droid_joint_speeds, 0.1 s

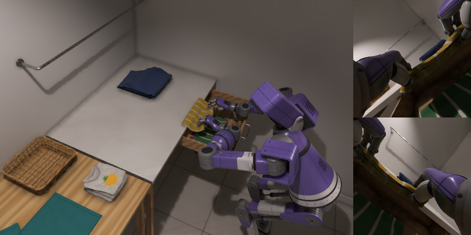R joints 73 68 -62 127 -29 -45 90, 579 -205 831, 75 7 -65, 63 20 75, 0, tips 15 39 125, 20 54 127, 4 53 126, -12 48 122. L joints 107 16 -102 115 -18 -102 92, 564 -39 829, 75 7 -65, -66 8 -75, 0, tips 15 -38 125, 22 -51 126, 4 -51 127, -13 -47 122. Torso joints 266. Base. Camera 122 1119 2032, 34 -64 -69, -86 -51 5

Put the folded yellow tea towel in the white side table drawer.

[-0.11, 0.10, 0.00, 0.09, -0.10, 0.02, 0.10, 1.00, 0.000, 0.000, 0.000, 0.000, 0.000, 0.000, 0.000, 0.000, 0.000, 0.000, 0.000, 0.000, -0.06, -0.01, -0.05, 0.09, -0.08, -0.12, 0.00, 1.00, 0.000, 0.000, 0.000, 0.000, 0.000, 0.000, 0.000, 0.000, 0.000, 0.000, 0.000, 0.000, 0.007, 0.000, 0.000, 0.00]
